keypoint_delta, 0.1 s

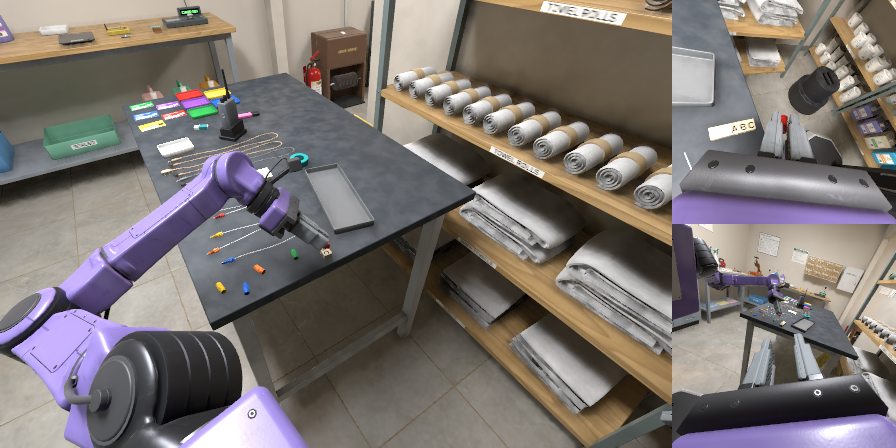R 354 354 116, -74 6 67, 59 -44 68, 30. L -32 464 458, 76 64 -14, 3 -25 -97, 11. Camera 556, 0 68 74, 100 0 0

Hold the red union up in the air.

R486524516506499509507494505 L532480503487505483486508462
